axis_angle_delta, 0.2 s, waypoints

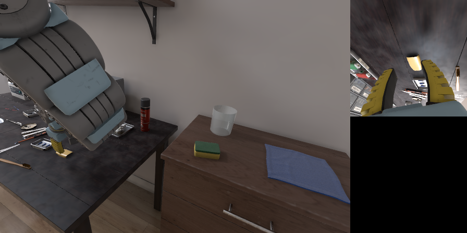R 8 254 75, -16 41 -90, -48 -83 -29, 55. Base. Camera 364 -373 514, 12 90 -42, 99 -10 8

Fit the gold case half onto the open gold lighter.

position: -0.5 0.5 -1.1; rotation: -0.94 -0.34 0.09 5.3; gripper: 5.4
base: 0.0 0.0 0.0
